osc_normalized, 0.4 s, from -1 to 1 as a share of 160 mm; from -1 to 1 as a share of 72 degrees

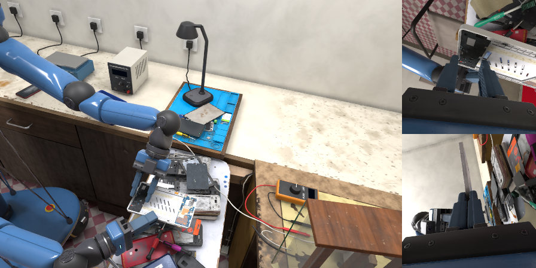R 764 -69 134, 59 80 -2, -4 0 -100, 6. L 710 -20 159, -14 -61 -78, 98 3 -19, 36. Camera 960 -459 838, -15 74 -66, 96 27 8

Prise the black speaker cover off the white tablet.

[0.000, 0.000, 0.000, 0.000, 0.000, 0.000, 0.99, -0.002, -0.001, -0.019, 0.000, 0.027, -0.001, 0.23]
